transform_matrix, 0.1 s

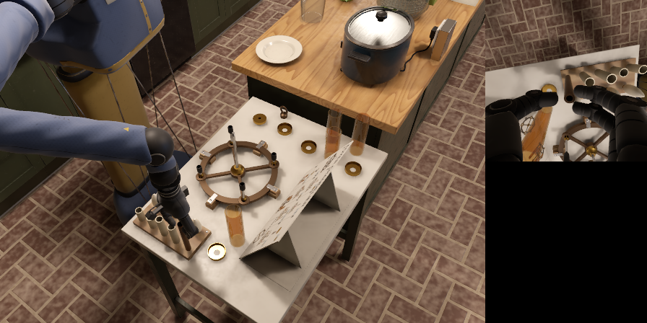R 641 -521 164, 0 0 -100, -93 36 0, 23, tips 0 -24 158, 15 21 160, -15 21 159. Base. Camera 1180 -1000 1255, -34 54 -77, 88 46 -7
matrix: -0.359 -0.933 0.001 0.641 -0.933 0.359 -0.003 -0.521 0.003 -0.002 -1.000 0.164; gripper: 0.023; thumb: 0.000 -0.024 0.158; index: 0.015 0.021 0.160; middle: -0.015 0.021 0.159
base: 0.000 0.000 0.000

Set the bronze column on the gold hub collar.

matrix: -0.360 -0.933 -0.002 0.639 -0.933 0.360 -0.004 -0.522 0.004 0.000 -1.000 0.142; thumb: 0.000 -0.023 0.158; index: 0.015 0.022 0.160; middle: -0.015 0.023 0.160
